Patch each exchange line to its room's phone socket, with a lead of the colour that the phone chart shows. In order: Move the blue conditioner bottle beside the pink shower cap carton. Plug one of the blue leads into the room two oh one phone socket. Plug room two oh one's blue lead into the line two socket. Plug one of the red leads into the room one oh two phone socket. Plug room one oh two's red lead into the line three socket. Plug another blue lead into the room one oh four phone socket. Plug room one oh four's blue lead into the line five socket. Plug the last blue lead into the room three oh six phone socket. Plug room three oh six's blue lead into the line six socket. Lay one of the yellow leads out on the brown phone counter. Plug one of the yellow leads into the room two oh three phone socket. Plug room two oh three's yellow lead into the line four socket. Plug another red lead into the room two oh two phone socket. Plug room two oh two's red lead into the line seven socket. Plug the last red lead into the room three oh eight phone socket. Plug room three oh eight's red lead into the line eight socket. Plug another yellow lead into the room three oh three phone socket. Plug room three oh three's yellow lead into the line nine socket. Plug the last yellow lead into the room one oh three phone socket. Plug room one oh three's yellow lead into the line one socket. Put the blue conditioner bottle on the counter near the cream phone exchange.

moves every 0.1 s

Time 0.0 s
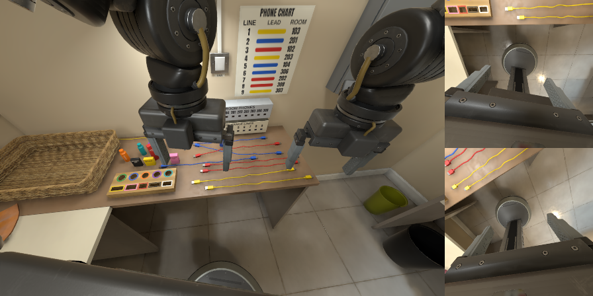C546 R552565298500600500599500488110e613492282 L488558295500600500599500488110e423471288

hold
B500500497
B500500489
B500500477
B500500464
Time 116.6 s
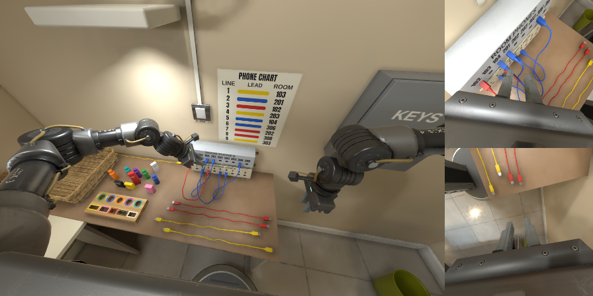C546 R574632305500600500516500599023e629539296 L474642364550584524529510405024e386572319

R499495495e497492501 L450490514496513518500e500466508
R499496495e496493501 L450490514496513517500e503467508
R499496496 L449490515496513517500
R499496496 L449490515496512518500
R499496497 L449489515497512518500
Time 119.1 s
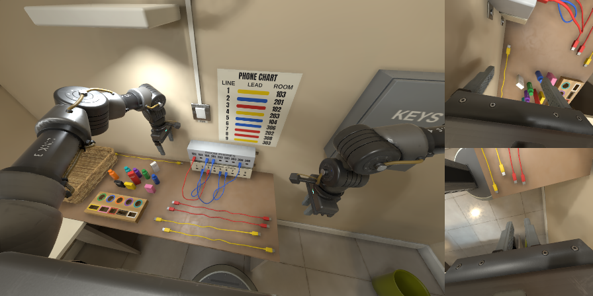C546 R573630302500600500517500599023e628535296 L427642389500600500483500401096e411552333

R500519500e499519500 L500519500e501518500
R500524500e499523501 L500524500e502523500
R500520500e499519501 L500520500e501519500
R500516500e499515500 L500515500e501515500
R500514500e499515499 L500515500e500515500
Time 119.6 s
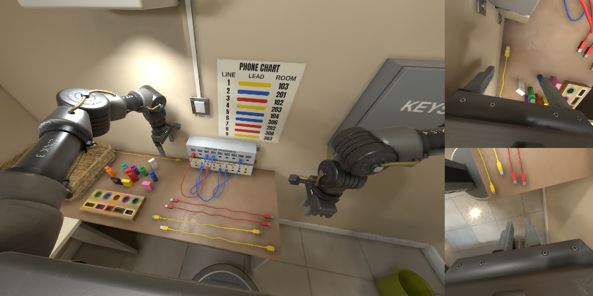C546 R573632302500600500516500599023e628537296 L427644389500600500483500401096e412553332

R500518499e499520499 L500518499e500519500
R500520499e499521500 L500520499e500521500
R500518500e499519500 L500517500e500517500
R500516501e499516500 L500517500e501517500
R500514500e499515499 L500514500e501515500
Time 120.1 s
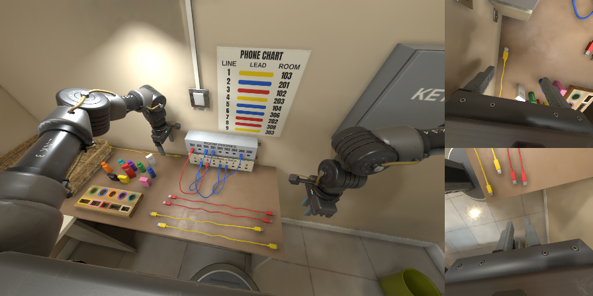C546 R573631302500600500516500599023e628537296 L427644389500600500483500401096e412553333

R500516499e499516500 L500516499e500517500
R500515499e499516500 L500515500e500515500
R500516500e499516500 L500516500e501516500
R500516500e500517499 L500515501e501515500
R500519500e499519499 L500519499e500519500
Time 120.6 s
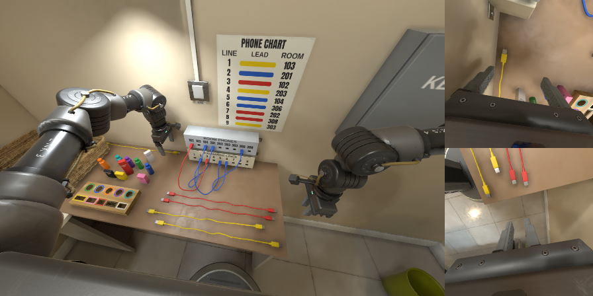C546 R573631302500600500516500599023e628536296 L427643389500600501483501401096e412552333

R500520500e499521499 L500521499e500521500
R500521500e499522500 L499521500e500522500
R500519500e499520500 L500519500e500520500
R500514500e500514499 L500514500e500516500
Re500507499
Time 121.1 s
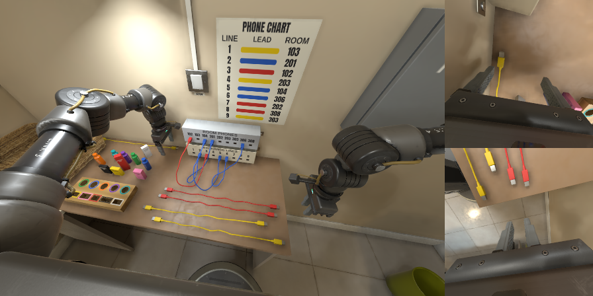C546 R573630302500600500516500599023e628536296 L427643389500600500483500401096e411552333

Re500503498 Le500503500
hold
hold
hold
hold
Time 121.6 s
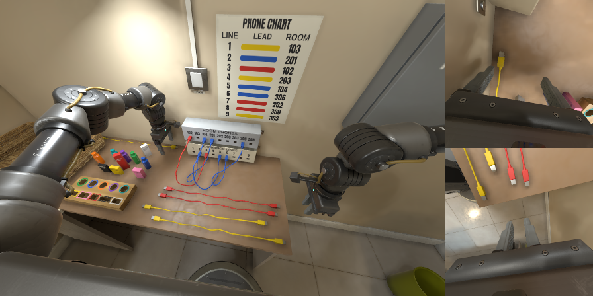C546 R573629302500600500516500599023e628535296 L427641389500600500483500401096e411551333

L501506501
L501513503
L502522504499500500500
L502528505
L502526504
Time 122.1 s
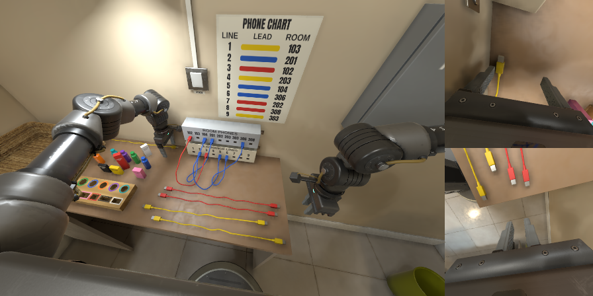C546 R573629302500600500516500599023e628535296 L427650391500600499483499401095e416557334

L501521504
L500516503
L500513503
L500513502
L500512502498500500460
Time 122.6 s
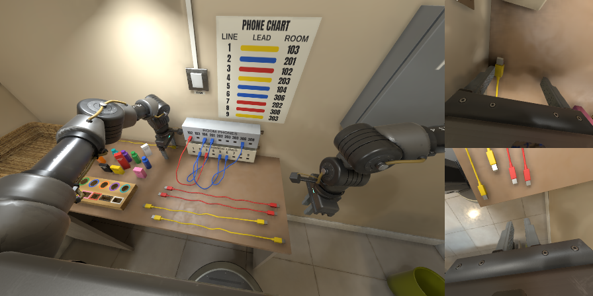C545 R573629303500600500516500599023e628536298 L427653393500600503483503401094e416561335

L500512502497500500460
L500512501496500500460
L500511497495500501460
L500512494495501501460
L499512492493500501460
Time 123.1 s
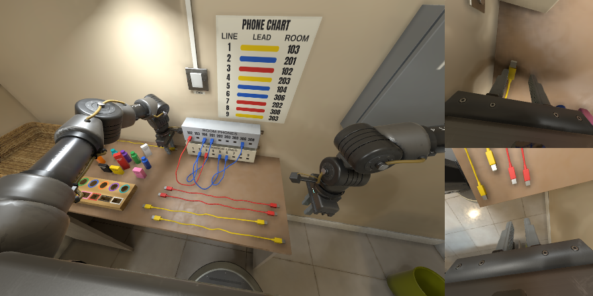C546 R573629302500600500516500599023e628535297 L428653394501600506484506402035e416561335

L499512492493500501460
L499513492493500502473
hold
hold
hold
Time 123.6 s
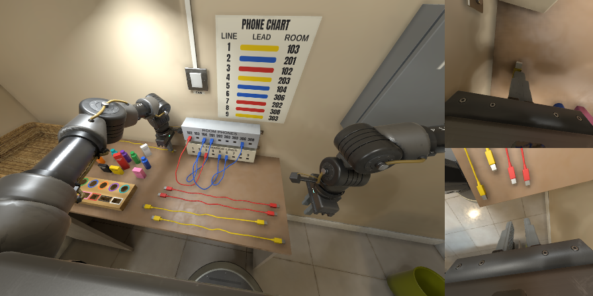C546 R573629302500600500516500599023e628535297 L427652393500600503484503401000e417561335

hold
L499508494
L499501494496500500540
L500489494
L500478494
L501473496
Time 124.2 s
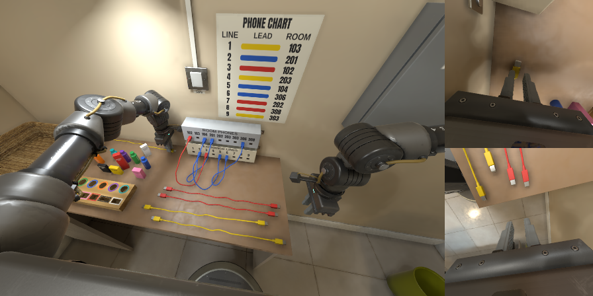C546 R573629302500600500516500599023e629535295 L428648391500600500484500401025e417557333

L501480496
L501490498
hold
hold
hold
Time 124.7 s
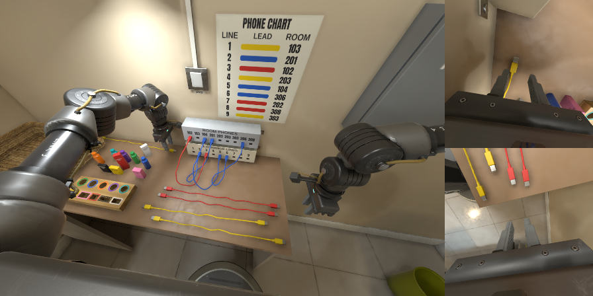C546 R573629302500600500516500599023e629535295 L428643390500600500484500401040e415554333

hold
L499505500500501500507
L499511501500502500500
L499519501500503500500
L499523502501504500500
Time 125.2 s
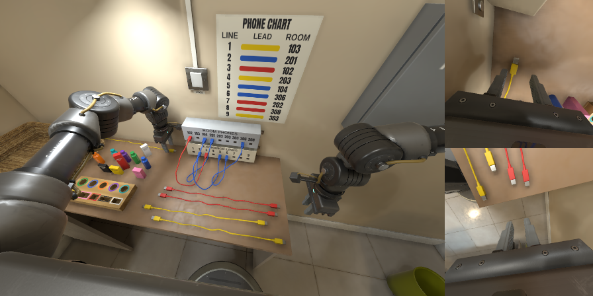C546 R573629302500600500516500599023e628535296 L428646391500600500482500402047e416556334

L499523501
L500517501
L500511500
L500507500
hold
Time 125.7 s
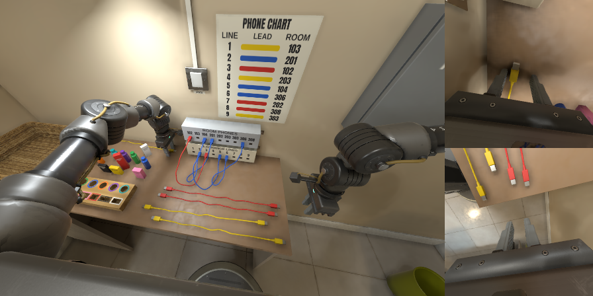C546 R573629302500600500516500599023e628535296 L427655391500600500479500402047e418562334

L500502500
L500500500
L500500500500500500460
L500500500500500500460
L500500500500500500460
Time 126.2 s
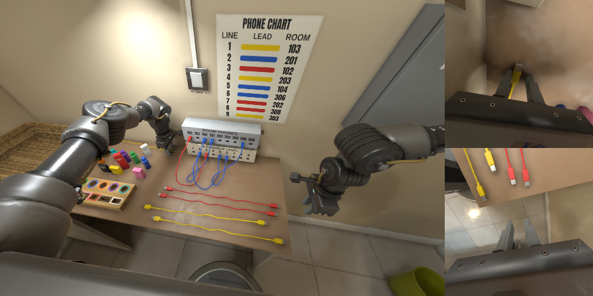C546 R573629302500600500516500599023e628535296 L427655391500600500479500402022e418562334

L500500499500500500471
hold
L500500500
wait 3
R500499500 L500498500
R500494500e499494501 L500494500e500492500
